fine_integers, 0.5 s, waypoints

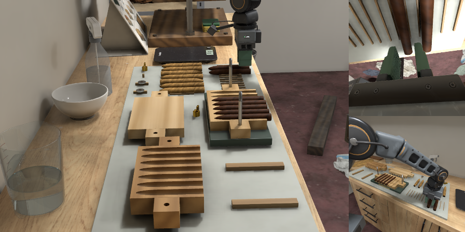R 302 -464 61, 0 0 -100, -33 -95 0, 28. Base. Camera 987 962 557, -28 -88 -40, -95 32 -3
30167,-46439,6088,30976,-5175,-3,2787,0,0,0

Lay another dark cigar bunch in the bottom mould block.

30264,-46510,3352,30967,-5175,0,1487,2,0,2
